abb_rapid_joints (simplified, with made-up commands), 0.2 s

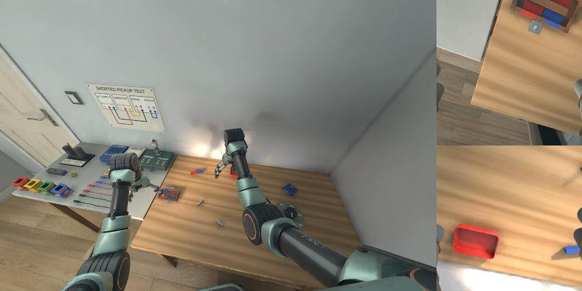R joints 36 -13 74 -11 -110 -86, 586 -138 184, 0 0 -100, 0 100 0, 126, tips 0 -75 146, 12 74 147, -12 74 147. L joints 24 6 90 6 -114 90, 529 273 158, 0 0 -100, 0 -100 0, 126, tips 0 75 145, 12 -74 147, -12 -74 147. Torso joints 822. Base. Camera 137 -11 791, 73 -10 -67, -14 -99 0
T_ROB_R: MoveAbsJ [36.2,-13.1,73.8,-11.3,-110.4,-86.1], v10, fine, tool0;
T_ROB_R: g_MoveTo 126.1;
T_ROB_R: Set_thumb [0.0,-74.9,145.6];
T_ROB_R: Set_index [11.5,73.6,146.7];
T_ROB_R: Set_middle [-11.5,73.6,146.7];
T_ROB_L: MoveAbsJ [23.9,5.7,90.3,5.7,-114.1,90.0], v10, fine, tool0;
T_ROB_L: g_MoveTo 126.1;
T_ROB_L: Set_thumb [0.0,75.1,145.4];
T_ROB_L: Set_index [11.5,-74.1,146.5];
T_ROB_L: Set_middle [-11.5,-74.1,146.5];
Set_torso [822.2];
Set_base [0.0,0.0,0.0];

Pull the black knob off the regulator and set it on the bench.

T_ROB_R: MoveAbsJ [32.7,-12.7,80.0,-11.5,-110.8,-88.6], v150, fine, tool0;
T_ROB_R: g_MoveTo 123.4;
T_ROB_R: Set_thumb [0.0,-67.9,145.6];
T_ROB_R: Set_index [11.5,66.6,146.7];
T_ROB_R: Set_middle [-11.5,66.6,146.7];
T_ROB_L: MoveAbsJ [23.8,5.7,90.4,5.7,-114.1,90.0], v10, fine, tool0;
Set_base [-0.2,0.0,0.0];
